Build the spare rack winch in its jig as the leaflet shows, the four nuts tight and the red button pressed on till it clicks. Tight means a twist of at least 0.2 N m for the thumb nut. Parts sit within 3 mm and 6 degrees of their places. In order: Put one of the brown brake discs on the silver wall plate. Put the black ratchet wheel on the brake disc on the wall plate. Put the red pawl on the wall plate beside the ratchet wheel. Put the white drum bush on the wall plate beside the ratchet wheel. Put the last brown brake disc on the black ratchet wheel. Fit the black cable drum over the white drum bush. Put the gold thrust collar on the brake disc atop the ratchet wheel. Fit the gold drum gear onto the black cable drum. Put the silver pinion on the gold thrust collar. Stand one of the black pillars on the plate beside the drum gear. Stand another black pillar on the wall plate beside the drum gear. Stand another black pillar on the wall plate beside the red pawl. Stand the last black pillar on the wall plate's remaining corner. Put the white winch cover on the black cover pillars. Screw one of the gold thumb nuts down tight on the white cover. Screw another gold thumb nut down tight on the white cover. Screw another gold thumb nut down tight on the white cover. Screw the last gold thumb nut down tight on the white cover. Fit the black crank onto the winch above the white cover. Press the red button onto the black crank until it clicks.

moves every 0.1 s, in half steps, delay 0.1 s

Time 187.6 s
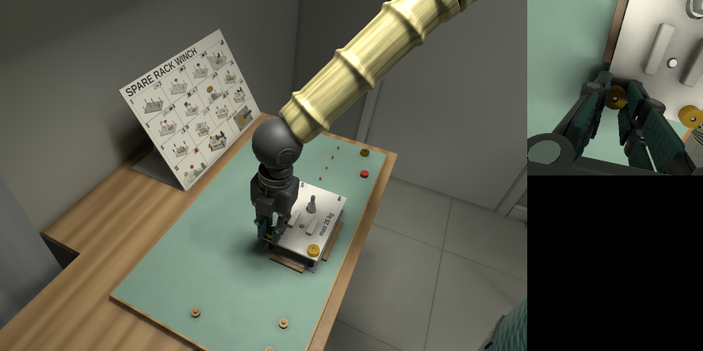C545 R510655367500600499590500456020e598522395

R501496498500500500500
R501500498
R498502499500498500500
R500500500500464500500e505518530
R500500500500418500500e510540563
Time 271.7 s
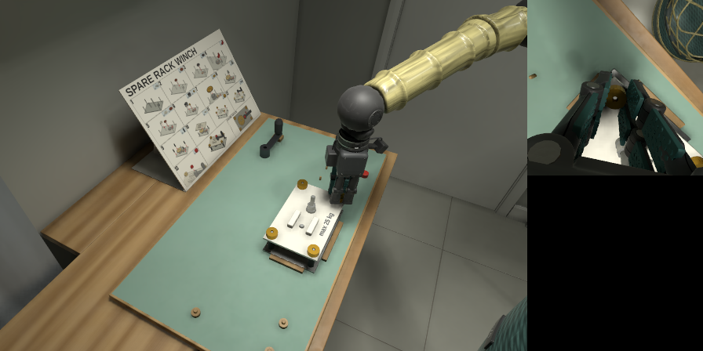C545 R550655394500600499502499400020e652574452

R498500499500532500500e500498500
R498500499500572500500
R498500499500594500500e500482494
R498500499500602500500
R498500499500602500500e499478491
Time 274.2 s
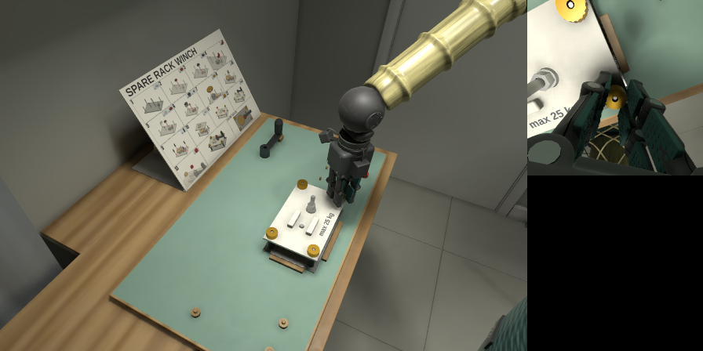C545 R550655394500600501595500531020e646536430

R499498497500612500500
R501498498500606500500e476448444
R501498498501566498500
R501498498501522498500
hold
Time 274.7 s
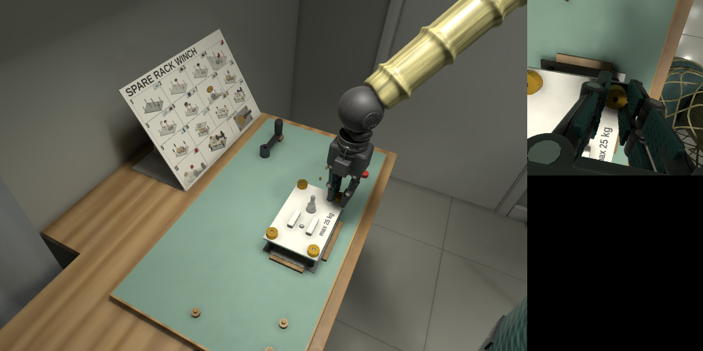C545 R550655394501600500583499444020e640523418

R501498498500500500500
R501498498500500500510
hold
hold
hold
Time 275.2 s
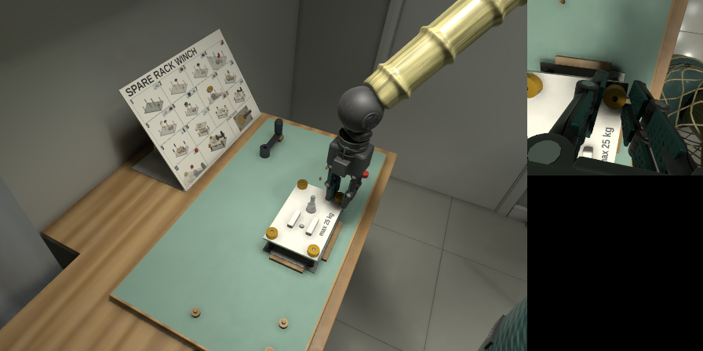C545 R550655394501600500582499442030e640522417

R498500499500492500500
R498500499500450500500e514528530
R500500500500406500500e523550553
R501502503500390500500e524556556
R500500500500390500500e520554550
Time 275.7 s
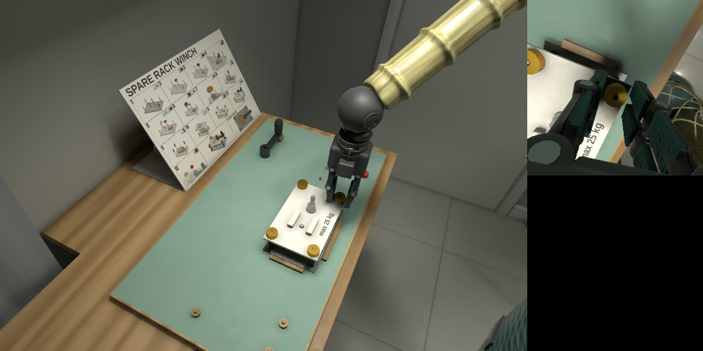C545 R550655394501600500597499477030e643528423

R499500497500392500500e518552545
R498500499500394500500e514548539
R500502500500396500500e514546534
R500500500500396500500
R499500497500396500500e510542528
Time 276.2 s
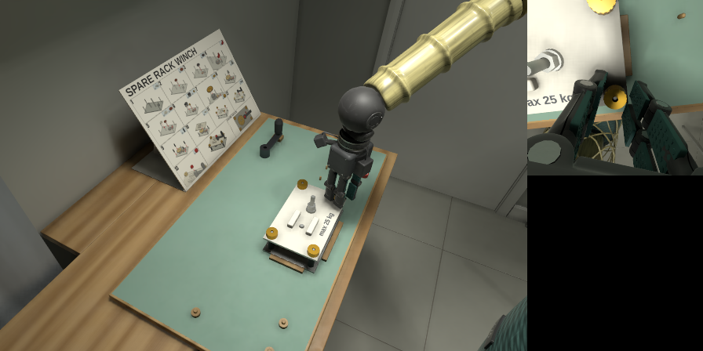C545 R550655394500600501576499565030e648542435

R498500499500396500500
R500502500500396500500e509540525
R500500500500398500500
R500500500500400500500e508536521
R500500500500400500500
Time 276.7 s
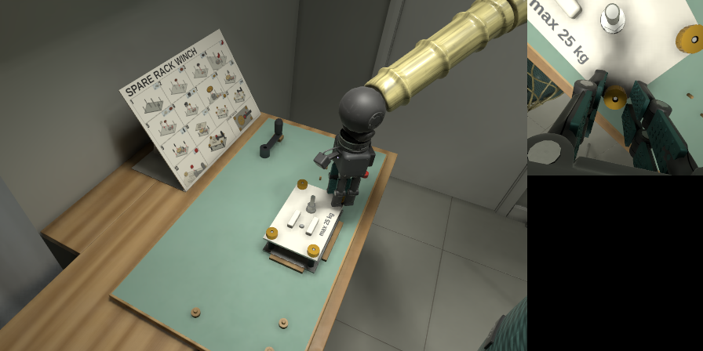C545 R550655394499600500477499597030e650553442

R500500500500400500500e506534518
R499500497500400500500
R499502497500400500500e505530515
R500500500500402500500
R500500500500400500500e505532515
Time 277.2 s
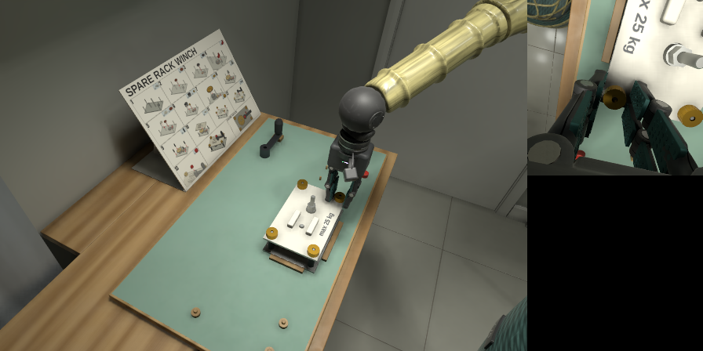C545 R550655394499600500407499536030e652561447

R500500500500400500500
R498500499500400500500e502526512
R498498499500400500500
R501500498498400499500e502524510
R501500498498400499500
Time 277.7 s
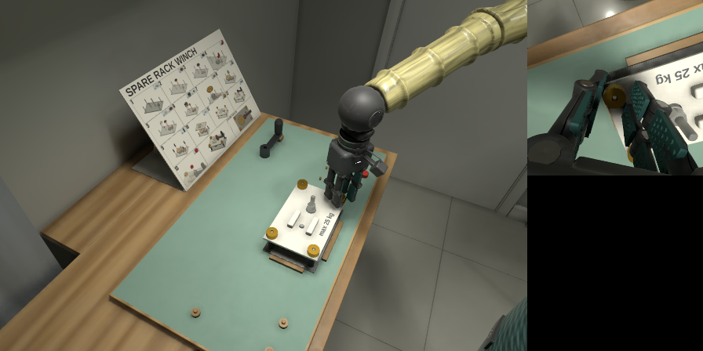C545 R550655394500600500417500444030e652569450

R500502500500400500500e501524509
R498500499499400502500
R500500500500414500482e501522509
R500500500500450500500
hold
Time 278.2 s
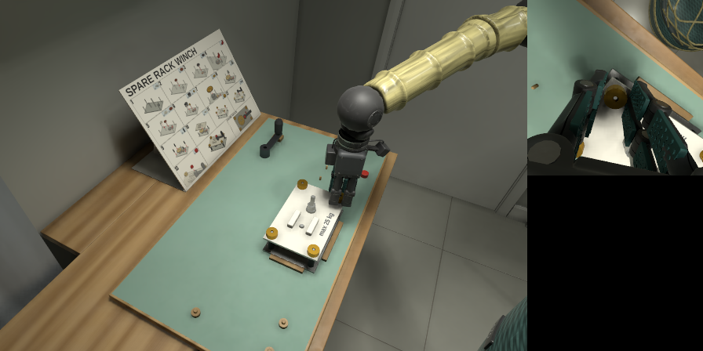C545 R550655395500600499495499400030e652575452

hold
R498500499500514500500
R498500499500552500500
R498500499500586500500e500482494
R498500499500600500500
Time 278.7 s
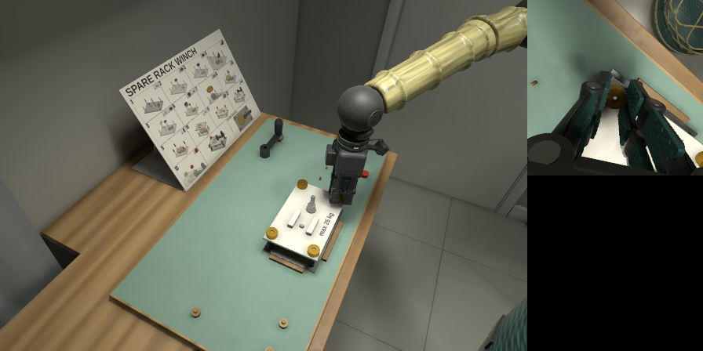C545 R550655395500600499485499401020e652574452

R498500499500602500500e499478491
R498500499501602498500
R498500499501600498500e498476490
R498500499503600499500
R498500499502602501500e498476490
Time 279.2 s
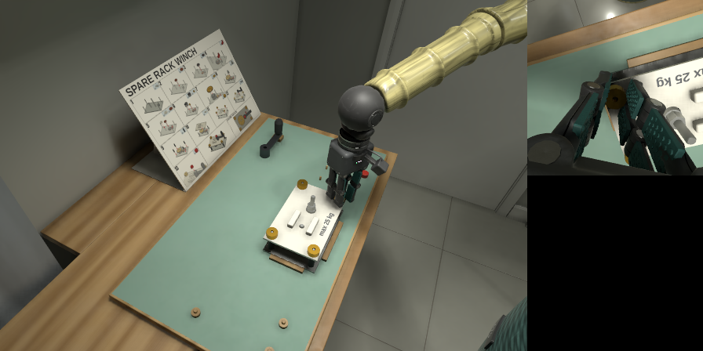C545 R550655394500600499410499456020e652568449

R498500499500602500500
R498500499500600500500e497474488
R498500499500600500500
R498500499500600500500e495472487
R498500499501602498500
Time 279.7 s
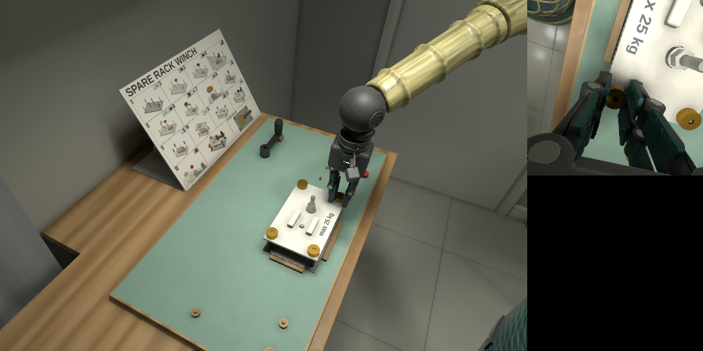C545 R550655394499600500413499549020e652560446

R498500499501602498500e492468483
R498500499502600501500
R498500499502600501500e493468482
R498500499500602500500
R498500499501604498500e488462477
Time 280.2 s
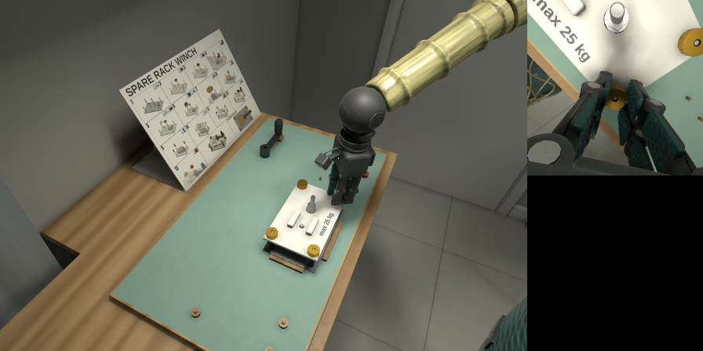C545 R550655394499600500492499600020e650552442

R498500499501604498500
R498498499500604500500e488458471
R499498497502604501500e488460471
R499498497502606501500
R499498497500606500500e484452461
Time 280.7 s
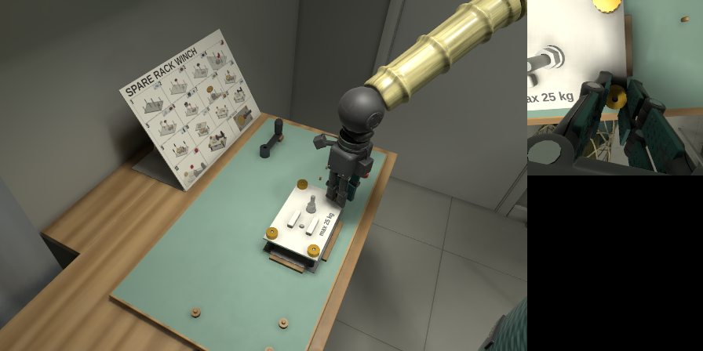C545 R550655394500600501579500561020e647541434

R499498497500608500500e482454460
R499498497500612500500
R499498497500612500500e477446447
R499498497500592500500
R499498497500548500500
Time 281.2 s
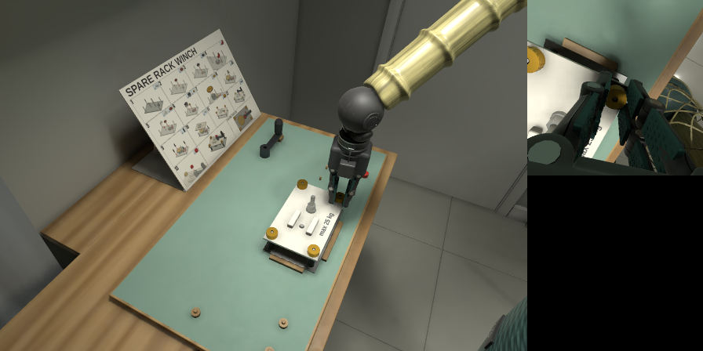C545 R550656394500600500592499461020e642527422

hold
hold
R499498497500498500510
hold
R500498500
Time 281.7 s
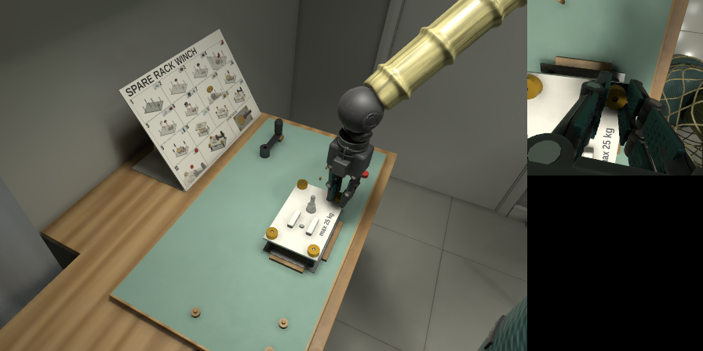C545 R550656394500600500582499442024e640524418

hold
R500500500500494500500
R501500498501454498500e510526528
R501500498501410498500e520548550
R499502502500392500500e522556555
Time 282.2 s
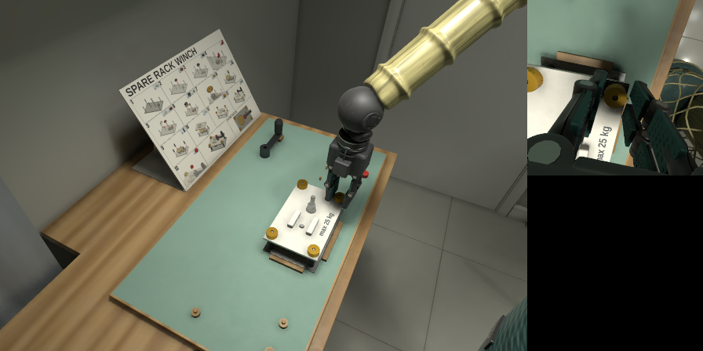C545 R550655394501600500586499448030e642526421

R499502502500390500500
R499500497500392500500e517550542
R499500497500394500500
R500500500498396499500e516546535
R500500500498396499500
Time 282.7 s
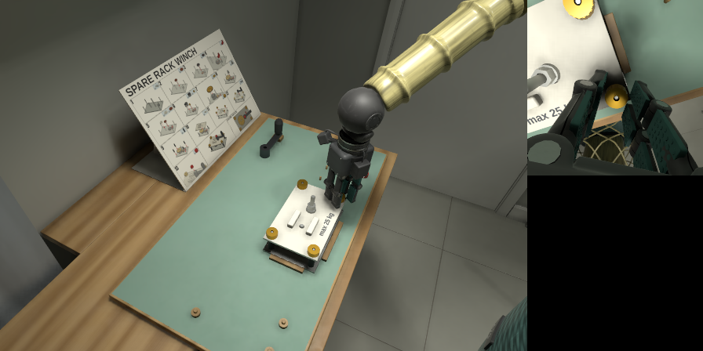C545 R550655394500600501584499555030e647540433

R500500500500396500500e512542529
R499500497500396500500
R498502499500396500500e509540525
R500502500500398500500
R500500500500400500500e508536521
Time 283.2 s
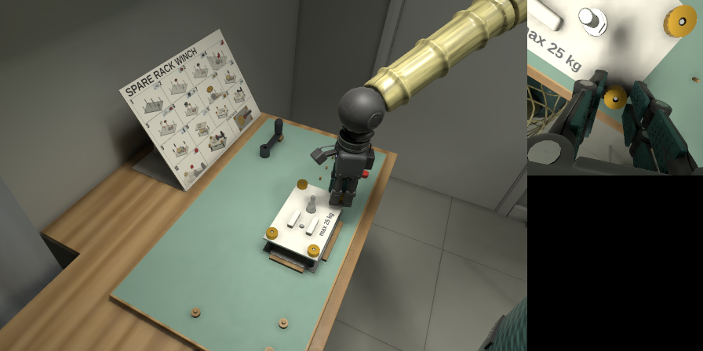C545 R550655394500600501499499600030e650551441

R498498499500400500500
R500500500500400500500e507532518
R500500500499400502500
R501502498500400500500e505530515
R501500498500400500500
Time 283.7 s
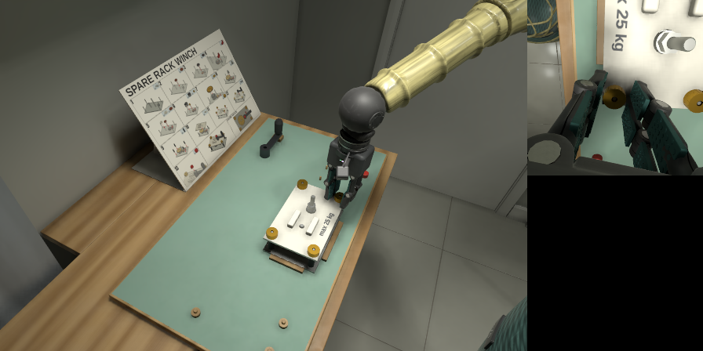C545 R550655394499600500416499555030e652560446

R498500499500400500500e503528512
R500500500500400500500
R500502500500400500500e502528512
R498500499500400500500
R500500500498400499500e501524509
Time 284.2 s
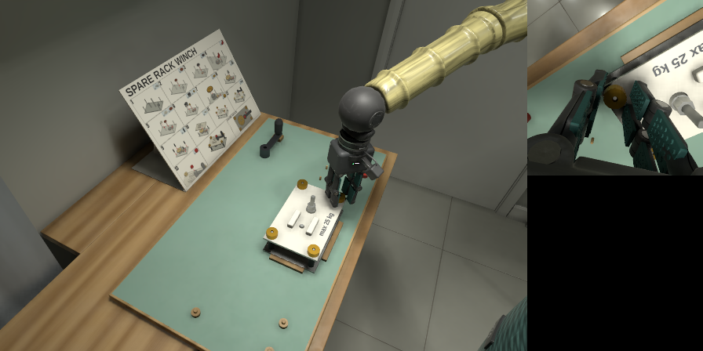C545 R550655394499600500407499463030e652568449

R501498498500400500500
R501500498500400500500e501524509
R499500497500400500500
R500502500500410500482e499524508
R500500500500448500500
